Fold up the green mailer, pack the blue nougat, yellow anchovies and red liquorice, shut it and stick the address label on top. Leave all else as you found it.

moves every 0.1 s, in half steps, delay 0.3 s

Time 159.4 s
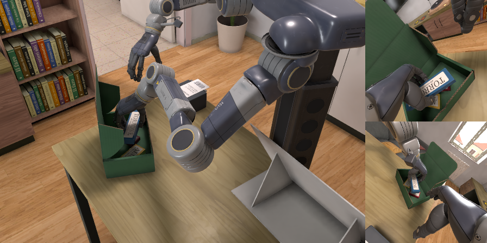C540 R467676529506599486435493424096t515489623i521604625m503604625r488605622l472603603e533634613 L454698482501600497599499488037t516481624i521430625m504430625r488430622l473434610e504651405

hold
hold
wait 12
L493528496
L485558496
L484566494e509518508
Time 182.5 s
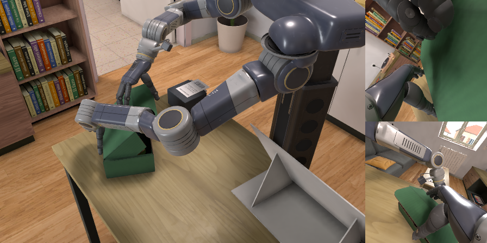C540 R464676482514594468421492440096t516487623i521606624m504606625r488607622l472604602e494647589 L426709475493600499524501403096t514510624i521397625m504396625r488395622l472397603e496640409

R507528504481500526500t498503501 Li501498499
R502536501485500521500t497504501 Lt503501500
R497544500489500514500
R490546500491500511500t496506502 Li502496499
R477546497499500504500t496507502 Lt504500501
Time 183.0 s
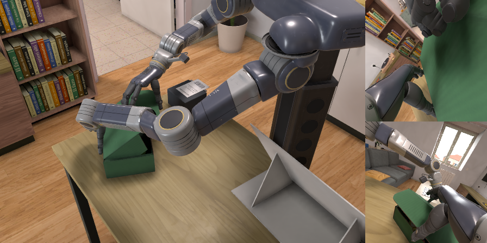C540 R466682483491586450426461445096t517484622i521606624m504606625r488607622l472604602e517661594 L426709475493600499524501403096t513510624i520398625m504396625r488395622l472397603e496640409

R467546493504498498500
R459540490505498494500t496507502 Lt504500500i501497499
R455532492505500494500t497507501 Lt504500500
R471518494t497506501
Lt504499501
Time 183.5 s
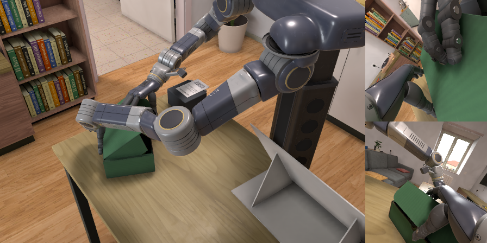C540 R461693482488584448428456446096t515486623i521606624m504606625r488607622l472604602e522665593 L426709475493600499525501403096t514511623i521395625m504396625r488395622l472397603e496640409

Lt505498501i501500500
R499500502498500499500t498507501 Lt504499501
Li501500500
Rt498508502
R498500499t497505501
